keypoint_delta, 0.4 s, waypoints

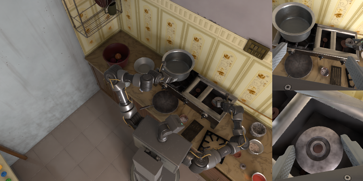R 625 1635 835, -1 75 67, 100 -1 2, 84. L 155 1177 819, 53 66 53, 71 0 -71, 110. Base. Camera 2692, -5 86 51, 100 6 0

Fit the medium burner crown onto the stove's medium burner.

R500527523505498502495498502 L500500498500499499500500499 B500500499
